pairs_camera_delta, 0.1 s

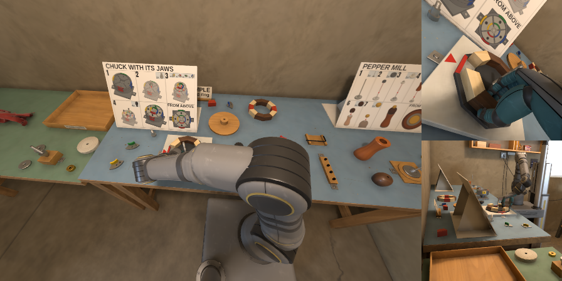R -135 91 601, 2 55 84, 38 -78 50, 19, tips 13 23 104, 18 55 105, 4 55 105. Base. Camera 1430, 0 -59 -81

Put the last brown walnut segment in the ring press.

position x=+0 y=+0 z=+3 rotation rx=-2.9 ry=-1.1 rz=+0.8 grip=-15 thumb thumb_x=+3 thumb_y=+25 thumb_z=-10 index index_x=-1 index_y=-18 index_z=-7 middle middle_x=+1 middle_y=-10 middle_z=-4 | base forward=+0 left=+0 turn_left=+0.0
